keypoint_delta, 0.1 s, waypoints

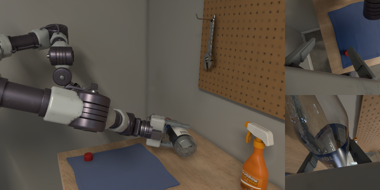R 161 401 828, 98 18 -6, 18 -98 0, 71. L -195 385 937, 50 86 7, -7 13 -99, 103. Camera 517, 0 28 96, 100 0 0

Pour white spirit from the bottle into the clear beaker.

R500499500501496502499505500 L500500500
